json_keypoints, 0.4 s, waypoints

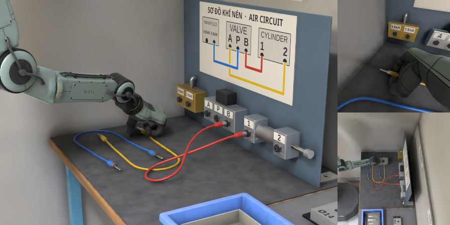R 588 257 -2, 1 47 -88, 100 -2 0, 10, tips 22 36 128, 23 77 130, 8 52 90, -13 48 80. Base. Camera -61 -1203 556, 43 85 -29, 89 -46 -2
{"arm": {"points": [587.6, 201.2, 104.5, 573.5, 257.6, -1.5, 603.3, 257.1, -1.6], "thumb": [22.4, 35.8, 128.1], "index": [23.4, 77.2, 130.4], "middle": [8.2, 52.2, 89.7], "ring": [-13.5, 48.1, 79.8]}, "base": [0.0, 0.0, 0.000]}

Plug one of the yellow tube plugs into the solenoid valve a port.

{"arm": {"points": [588.3, 201.7, 104.1, 577.0, 258.2, -1.8, 601.1, 257.9, -1.8], "thumb": [22.4, 39.8, 128.1], "index": [24.4, 72.3, 130.4], "middle": [8.2, 52.3, 89.9], "ring": [-13.5, 48.0, 79.2]}, "base": [0.2, 0.0, 0.000]}
